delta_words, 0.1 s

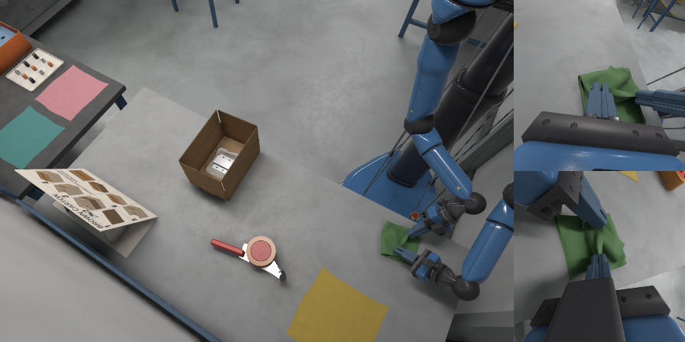R 510 1194 303, -66 70 -25, -73 -53 44, 2. L 457 1195 236, -55 57 61, 69 -9 71, 3. Base. Camera 1239, -4 90 43, 100 5 0

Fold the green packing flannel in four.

R left 10 up 11 away 4 tipnear 1 ccw 1 tipright 1 close 2 L left 9 up 10 away 3 tipnear 1 ccw 1 tipright 1 open 3
